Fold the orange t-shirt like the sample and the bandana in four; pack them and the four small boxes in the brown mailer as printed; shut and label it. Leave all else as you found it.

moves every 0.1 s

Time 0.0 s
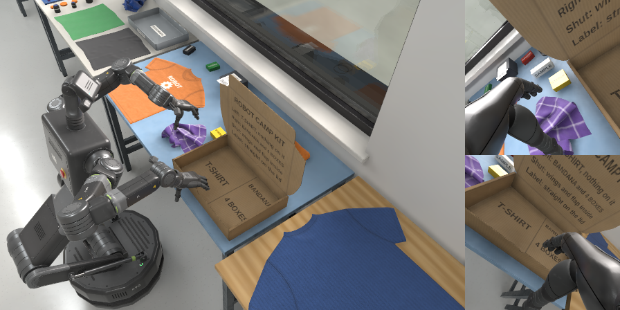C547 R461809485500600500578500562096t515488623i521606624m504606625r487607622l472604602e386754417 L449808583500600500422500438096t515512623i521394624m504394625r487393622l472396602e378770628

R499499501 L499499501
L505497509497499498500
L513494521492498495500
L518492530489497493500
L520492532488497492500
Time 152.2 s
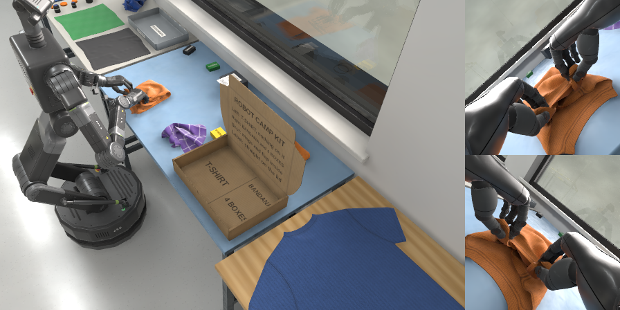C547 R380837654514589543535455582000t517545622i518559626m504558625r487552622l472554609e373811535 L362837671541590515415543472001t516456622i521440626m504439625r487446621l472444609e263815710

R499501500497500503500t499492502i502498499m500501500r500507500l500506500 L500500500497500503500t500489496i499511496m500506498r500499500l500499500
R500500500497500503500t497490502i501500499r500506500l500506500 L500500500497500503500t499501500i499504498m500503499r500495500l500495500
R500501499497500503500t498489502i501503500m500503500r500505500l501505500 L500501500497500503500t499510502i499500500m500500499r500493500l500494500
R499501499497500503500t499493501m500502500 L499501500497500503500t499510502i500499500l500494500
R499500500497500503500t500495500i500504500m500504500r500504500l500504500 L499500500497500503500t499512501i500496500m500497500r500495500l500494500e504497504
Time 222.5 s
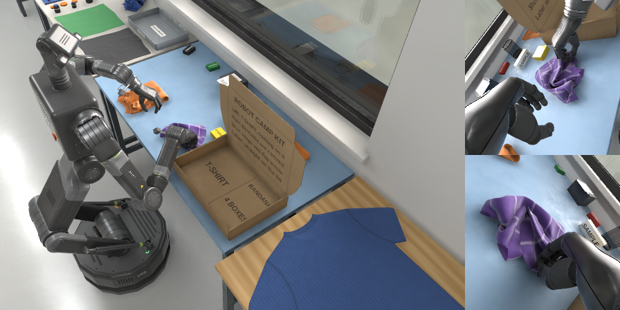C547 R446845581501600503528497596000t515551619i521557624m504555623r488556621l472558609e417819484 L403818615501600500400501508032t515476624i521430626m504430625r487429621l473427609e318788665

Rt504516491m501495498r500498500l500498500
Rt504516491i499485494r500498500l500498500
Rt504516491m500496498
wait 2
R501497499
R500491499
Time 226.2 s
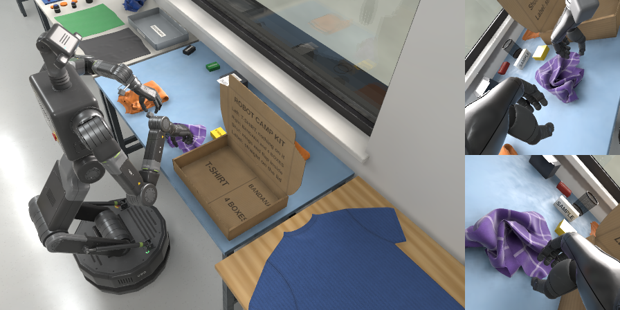C547 R440837580500600500573500568030t515524625i521569626m504570625r487570621l473572610e410824493 L403818615501600500400501508032t515476624i521430626m504430625r487429621l473427609e318788665

R500508501500505500500t500494500i500506500m500505500r500505500l500506500
R501507500m500505500r500505500
R500508500
R500509500
R500509500
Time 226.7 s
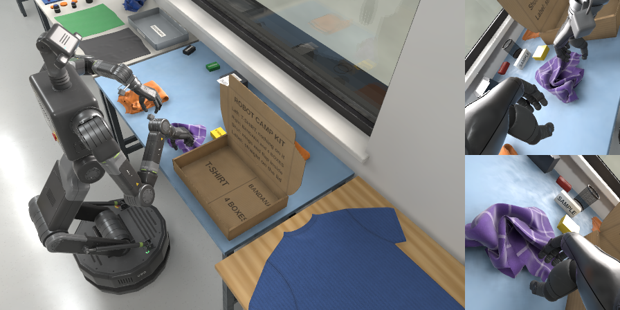C547 R440842580500600500575500566041t515519625i521575626m504575625r487576621l472578610e408825493 L403818615501600500400501508032t515476624i521430626m504430625r487429621l473427609e318788665

R500509499
R500509499
hold
hold
R500501500t500501500i500498500m500498500r500498500l500498500
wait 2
R500501499t500503500i500497500m500498500r500498500
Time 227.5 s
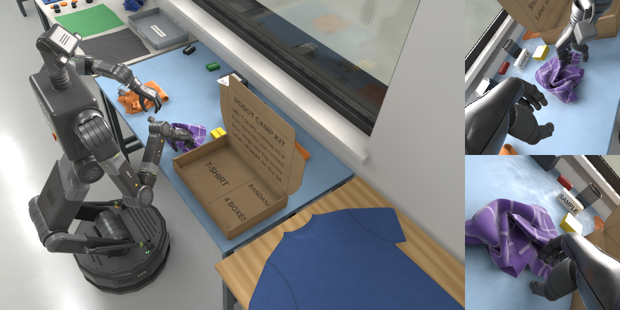C547 R441845580500600500575500566039t515520625i521574626m504573625r487574621l472576610e407825492 L403818615501600500400501508032t515476624i521430626m504430625r487429621l473427609e318788665

Rt501505499i500496499m500499500r500494500l500494500
Rt501511498i500494499m500498500
Rt501517496i500491498m500496499r500495500l500494500
Rt501517496i499491498m500495499
Rt499493502i500502501m500499501r500502500l500502500
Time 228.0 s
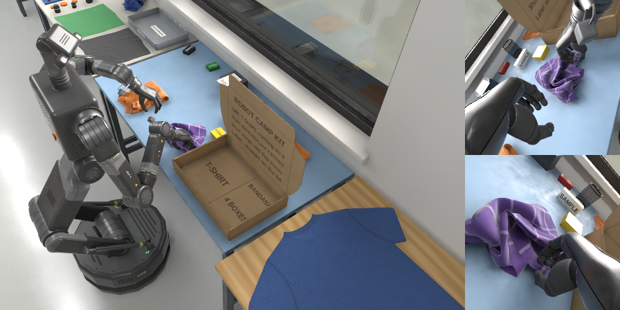C547 R441845580500600500575500566013t516538621i521563623m504568624r487567621l472569610e407825492 L403818615501600500400501508032t515476624i521430626m504430625r487429621l473427609e318788665

Rt499489503i500504502m500500501r500502500l500502500
Rt499493502i500503501m500501501r500497500l500497500
Rt500505499i500499500m500499500r500495500l500495500
Rt501510498i500496499
Rt501511498i500495499m500498500r500498500
